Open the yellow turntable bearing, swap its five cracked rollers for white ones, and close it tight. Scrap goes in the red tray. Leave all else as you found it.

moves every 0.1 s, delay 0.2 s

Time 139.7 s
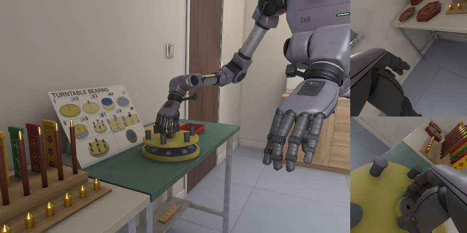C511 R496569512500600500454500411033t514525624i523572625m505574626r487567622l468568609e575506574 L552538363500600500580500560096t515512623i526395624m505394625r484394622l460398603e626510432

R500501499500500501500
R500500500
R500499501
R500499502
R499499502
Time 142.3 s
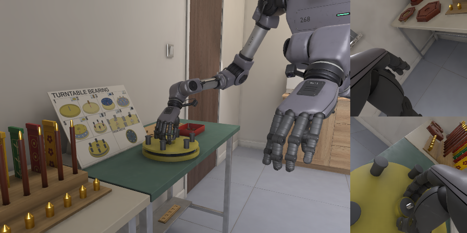C511 R496575512499600500455499410037t515522624i523574625m505575626r487568622l467569609e576508570 L552538363500600500580500560096t515512623i526395624m505394625r484394622l460398603e626510432

R500499500t500495500i500503500m500504500
R500491500500499500500t500497500i500503500
R500481500t500499500i500499500m500499500r500503500l500502500
R500476501i500498500m500497500
R500477502i500497500m500496500
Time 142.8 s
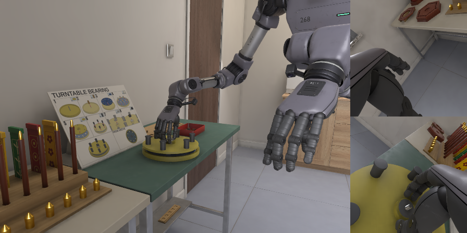C511 R496572511500600500457500410046t515518624i523578626m505580626r487573622l466574609e575507571 L552538363500600500580500560096t515512623i526395624m505394625r484394622l460398603e626510432

R498485510500501499500t500501501l500501500
R497493521m500498500
R494498537500502500500
R493500550500502500500
R491500561500502500500
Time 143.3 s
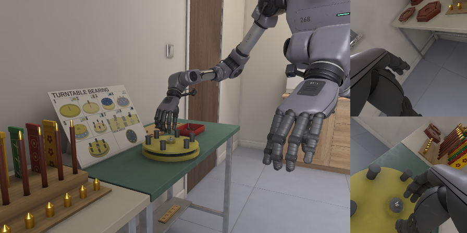C511 R496564518500600500456500410041t515519625i523575626m505575626r487575622l466575609e572500580 L552538363500600500580500560096t515512623i526395624m505394625r484394622l460398603e626510432

R490501563500503500500
R491506561500503500500
R492513558500503500500
R493518546
R496522530
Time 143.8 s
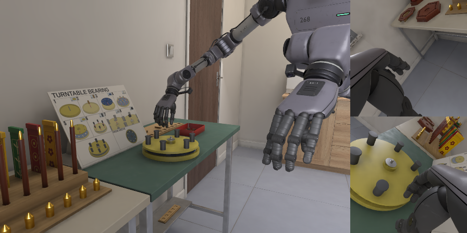C511 R492566549500600500452500412041t515519625i523575626m505575626r487575622l466575609e565475599 L552538363500600500580500560096t515512623i526395624m505394625r484394622l460398603e626510432

R499524515
R500522505
R500513500
R500505499501501500500
hold
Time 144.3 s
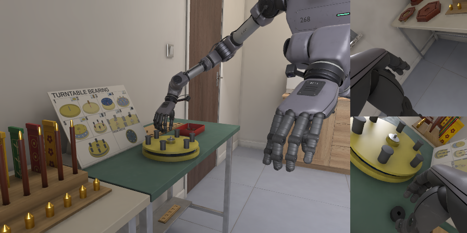C511 R491576561500600500451500413041t515519625i523575626m505575626r487575622l466575609e565480596 L552538363500600500580500560096t515512623i526395624m505394625r484394622l460398603e626510432

hold
hold
hold
R499508501
R499516502
R500518500
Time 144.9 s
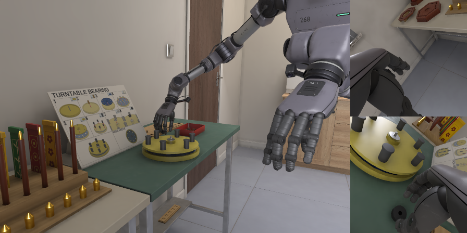C511 R491577561500600500450500413041t515519625i523575626m505575626r487575622l466575609e566481595 L552538363500600500580500560096t515512623i526395624m505394625r484394622l460398603e626510432

R500514500t500502500i500497500m500498500r500498500l500498500
R499508500t500506500i499494500m500495500r500495500l501495500
R500504500m500495500r500494500l501495500
Rt500505500i499494500m500494500r501494500l501495500
Rt500505500i500495500m500494500r501494500l501495500
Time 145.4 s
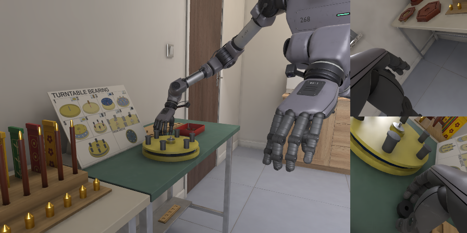C511 R491584561500600500450500413036t515521625i523572626m505573626r487573622l466573609e566489589 L552538363500600500580500560096t515512623i526395624m505394625r484394622l460398603e626510432

Rt500504499i500497499m500499499r501494500l501494500
Rt501510498i500495499m500499499l501495500
Rt501515496i499493498m500498499
Rm500497499
Rt501514496i499490497m500495498r500498500l500498500
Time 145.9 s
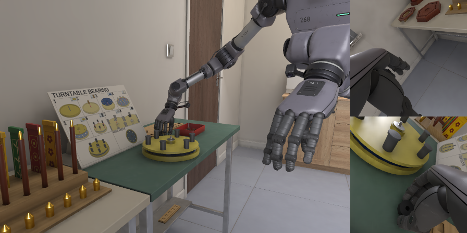C511 R491585561500600500450500413027t515525625i522567626m505568625r488564622l468565609e566489589 L552538363500600500580500560096t515512623i526395624m505394625r484394622l460398603e626510432

Rm500494498
Rt502513497
Ri499491498
hold
hold
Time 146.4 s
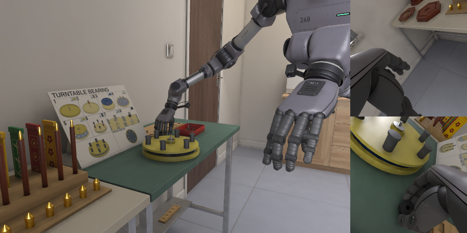C511 R491585561500600500450500413025t515528624i522567625m505568625r488562622l469562609e566489589 L552538363500600500580500560096t515512623i526395624m505394625r484394622l460398603e626510432

R500489500
R500479500
R500474501
R500474498499498500500
R502474487499490500500
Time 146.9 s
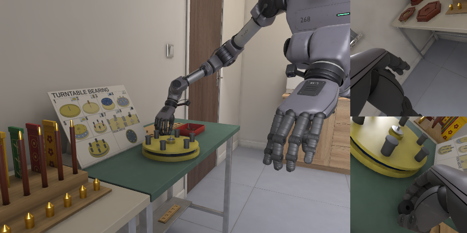C511 R491581561500600501450500413025t515527624i522567626m505567625r488561622l469562609e566485593 L552538363500600500580500560096t515512623i526395624m505394625r484394622l460398603e626510432

R503474475500480500500
R506475458500467499500
R508479445500457499500
R509486437500451500500
R509492434500448500500
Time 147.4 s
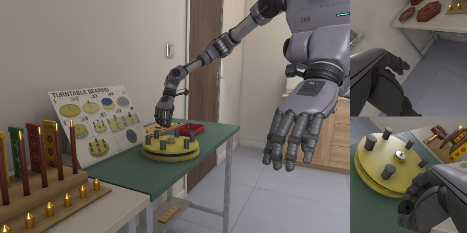C511 R492567551500600500476500403025t515527624i522567626m505567625r488561622l469562609e561476596 L552538363500600500580500560096t515512623i526395624m505394625r484394622l460398603e626510432

R508493437500451499500
R507490442500455499500
R506491457500467499500
R504494473500479499500
R502498488501490499500
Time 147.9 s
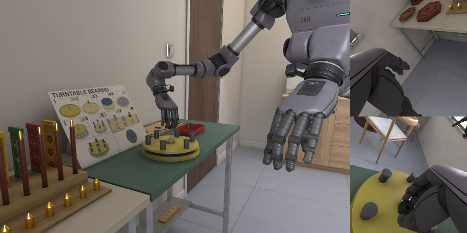C511 R495562522500600500553500415025t515527624i522567626m505567625r488561622l469562609e553500563 L552538363500600500580500561096t515512623i526395624m505394625r484394622l460398603e626510432

hold
R501500499500500500500
hold
R500500500t501513496m500496499
R500502500
